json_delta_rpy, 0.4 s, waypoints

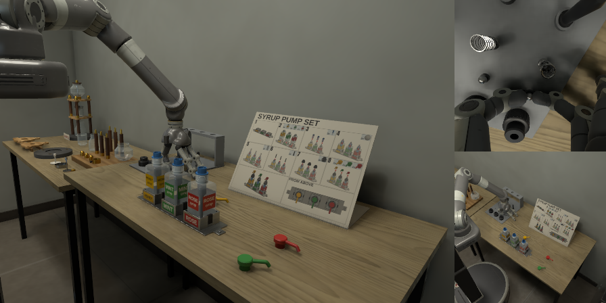R 553 227 12, 0 0 -100, 50 -86 0, 6, tips 0 -17 157, 30 113 167, 0 13 159, -30 112 167. Base. Camera 88 -882 381, 52 82 -23, 85 -53 3

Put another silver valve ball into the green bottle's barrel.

{"arm": {"position": {"x": 0.1, "y": 0.2, "z": 13.1}, "rotation": {"roll": 0.0, "pitch": -0.2, "yaw": 0.0}, "grip": 0.00, "thumb": {"thumb_x": 0.0, "thumb_y": 5.5, "thumb_z": -2.2}, "index": {"index_x": 0.0, "index_y": -13.1, "index_z": 8.1}, "middle": {"middle_x": 0.0, "middle_y": -11.0, "middle_z": -5.0}, "ring": {"ring_x": 0.0, "ring_y": -13.0, "ring_z": 8.1}}}
